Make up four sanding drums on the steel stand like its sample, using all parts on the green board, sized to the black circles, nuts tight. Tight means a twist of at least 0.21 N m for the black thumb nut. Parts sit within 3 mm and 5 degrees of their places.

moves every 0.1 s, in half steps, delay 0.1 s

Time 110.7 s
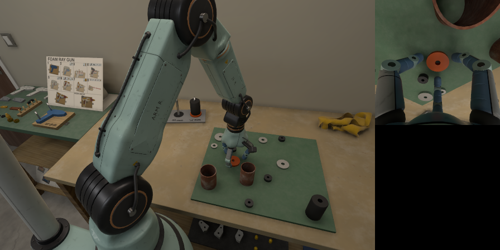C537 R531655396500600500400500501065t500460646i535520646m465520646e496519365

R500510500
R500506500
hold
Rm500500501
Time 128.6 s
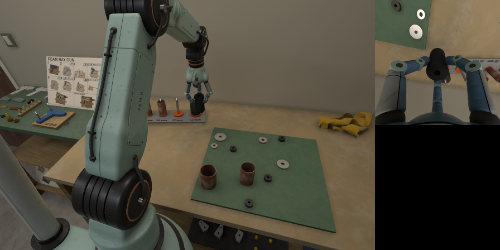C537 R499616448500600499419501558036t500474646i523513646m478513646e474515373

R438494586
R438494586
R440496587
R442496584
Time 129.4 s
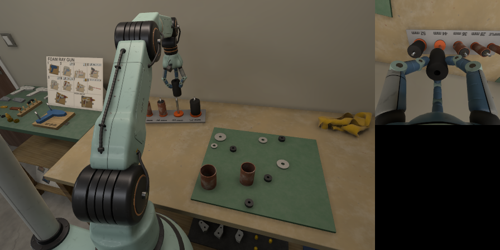C537 R475614481500600499418501558036t500474646i523513646m478513646e465538396

R495500509
R499500502502500501500
hold
hold
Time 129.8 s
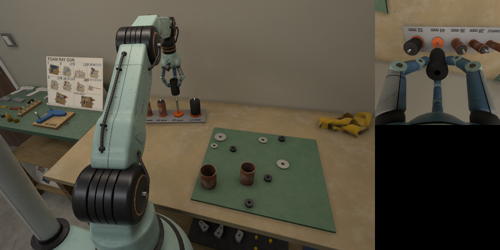C537 R473614484500600500418500558036t500474646i523513646m478513646e464541398

hold
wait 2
R500514500
R501530503
R501528503
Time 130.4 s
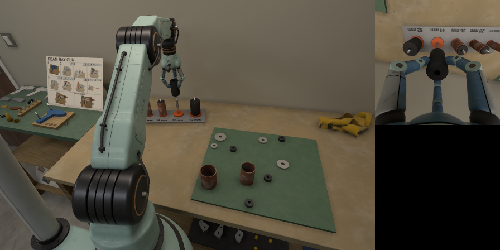C537 R473616483500600500418500558036t500474646i523513646m478513646e464541398

R500518500
R498516499
R500518500
R500522500
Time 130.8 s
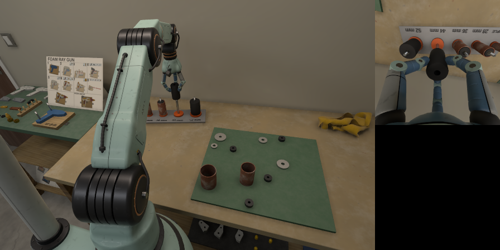C537 R473621484500600500418500558036t500473646i523513646m478513646e464543399

R501528498
R500542500
R500556500
R500568500
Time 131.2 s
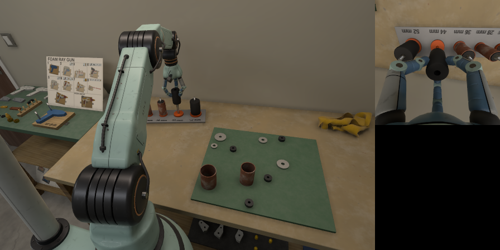C537 R473629484500600500418500558037t500473646i523513646m478513646e464544400

R500568500
R500554500
R500534500
R500520500
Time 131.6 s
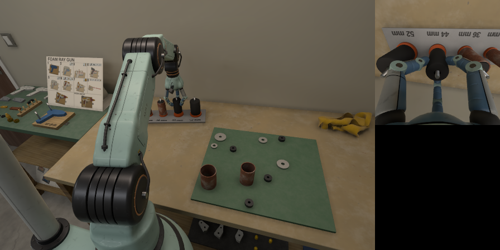C537 R473642484500600499419500558037t500473646i523514646m478513646e465550402

R500512500
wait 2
Rt500510496i486491494m513493494
R500502500t500499500i499500500m501500500
R500500500t500498500i502501500m498501500
R500496500t500496500i503502500m497502500
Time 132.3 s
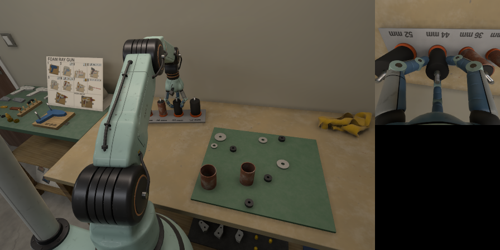C537 R473644484500600500419500558040t500472646i524514647m476513646e465551403

R500488500t500490500i510505500m490506500
R500476500t500488500i511506499m489506500
R500456500t500493501i508504500m492505501
R501440494i503502500m497502500
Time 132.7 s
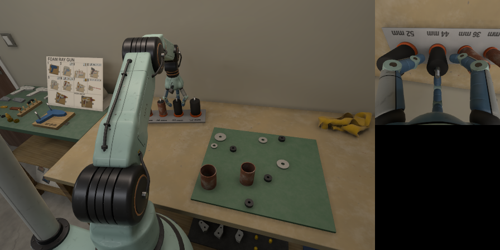C537 R473640484500600500419500558061t500461646i533519646m467519646e465549402

R512432477
R525432455
R541456429
R550488411
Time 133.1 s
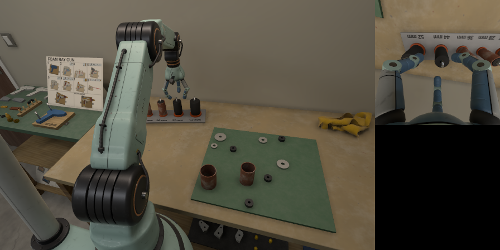C537 R477626477500600500418499558063t500461647i534520647m466520646e466538396

R554504404
R554508404
R554508404
R554508404
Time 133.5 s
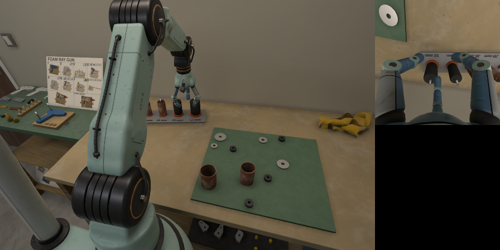C537 R489627456500600501419499558063t500461647i534520647m466520646e470523383

R554508404
R556508405
R556508405
R554508404
